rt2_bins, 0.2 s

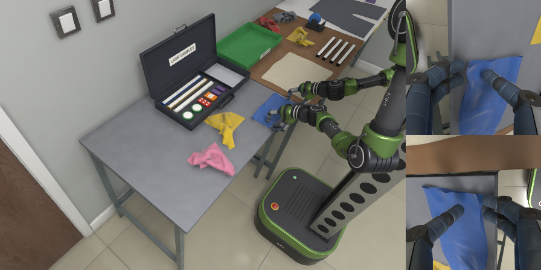R 359 -114 824, 42 0 -91, -91 1 -42, 24, tips 0 -21 145, 12 20 146, -12 20 146. L 358 95 824, 43 1 -90, 90 2 43, 24, tips 0 21 146, 12 -20 147, -12 -20 147. Base. Camera 115 1000 1761, 37 -52 -77, -77 -63 5

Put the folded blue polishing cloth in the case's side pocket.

0 128 128 129 128 128 128 206 128 128 128 128 128 128 128 128 128 128 128 129 128 129 128 205 128 128 128 128 128 128 128 128 128 128 128 128
